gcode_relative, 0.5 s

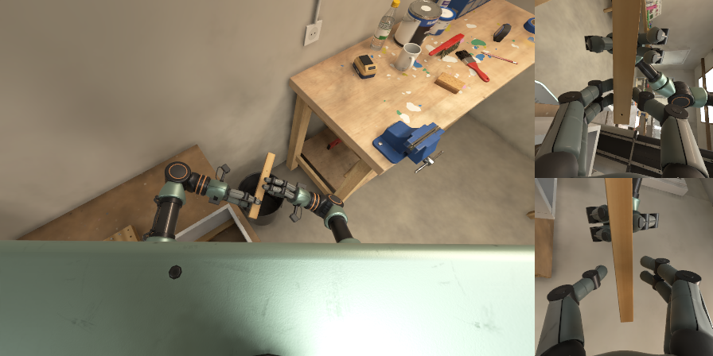R 387 9 250, 19 93 32, -22 -28 94, 46, tips 0 -32 146, 12 31 147, -12 31 147. L 334 40 248, -20 -93 -33, -23 -28 93, 17, tips 0 16 144, 12 -18 146, -12 -18 146. Base. Camera 113 1 894, 42 0 -91, 1 -100 0

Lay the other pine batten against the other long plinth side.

T1 G91 G1 X0.8 Y3.7 Z0.6 A0.0 B0.0 C0.0 S40.1
T1 M100 (thumb) 0.0 5.3 -0.1
T1 M100 (index) 0.0 -5.4 -0.1
T1 M100 (middle) 0.0 -5.4 -0.5
T2 G91 G1 X0.0 Y0.0 Z0.0 A0.0 B0.0 C0.0 S2.3
T2 M100 (index) 0.0 1.1 -1.1
